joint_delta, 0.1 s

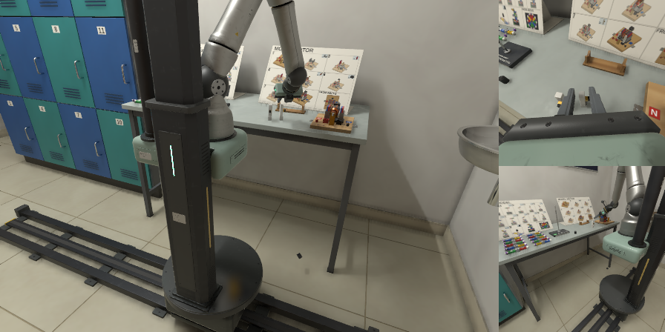R joints 33 24 -3 135 -80 -49 -155, 483 -116 858, 71 40 -58, 49 -87 1, 27. Torso joints 433. Base. Camera -733 -447 1141, 83 33 -44, 38 -92 2

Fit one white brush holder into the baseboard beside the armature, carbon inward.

R500502501502501497496500 B500500500
